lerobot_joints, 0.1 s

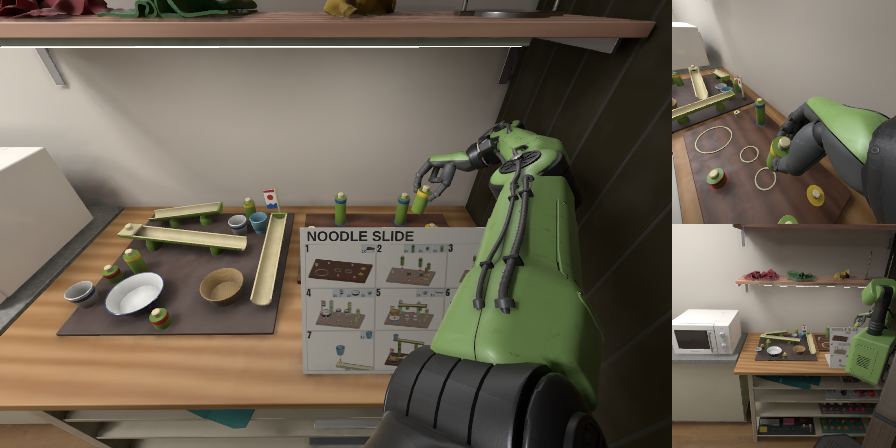R joints -42 97 25 77 127, 344 -701 191, 17 46 -87, 96 -27 5, 28, tips 15 24 124, 23 67 125, 6 68 125, -11 43 56. Torso joints 664. Base. Head -49 39. Camera 106 -65 600, 51 -58 -63, -75 -66 0
{"j1.pos": -41.6, "j2.pos": 96.6, "j3.pos": 24.7, "j4.pos": 77.2, "j5.pos": 127.1, "grip.pos": 29, "thumb_x.pos": 14.5, "thumb_y.pos": 24.5, "thumb_z.pos": 124.3, "index_x.pos": 23.3, "index_y.pos": 67.3, "index_z.pos": 125.2, "middle_x.pos": 5.9, "middle_y.pos": 67.9, "middle_z.pos": 125.2, "ring_x.pos": -10.7, "ring_y.pos": 43.0, "ring_z.pos": 55.8, "t1.pos": 664.2, "forward.pos": 0.0, "left.pos": 0.0, "turn_left.pos": 0.0, "pan.pos": -49.0, "tilt.pos": 39.2}

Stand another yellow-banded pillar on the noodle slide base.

{"j1.pos": -43.8, "j2.pos": 97.4, "j3.pos": 23.3, "j4.pos": 70.0, "j5.pos": 131.2, "grip.pos": 14, "thumb_x.pos": 16.2, "thumb_y.pos": 44.6, "thumb_z.pos": 119.2, "index_x.pos": 22.6, "index_y.pos": 58.2, "index_z.pos": 123.1, "middle_x.pos": 5.5, "middle_y.pos": 57.5, "middle_z.pos": 122.2, "ring_x.pos": -10.8, "ring_y.pos": 43.1, "ring_z.pos": 55.8, "t1.pos": 664.2, "forward.pos": 0.0, "left.pos": 0.0, "turn_left.pos": 0.0, "pan.pos": -49.0, "tilt.pos": 39.2}
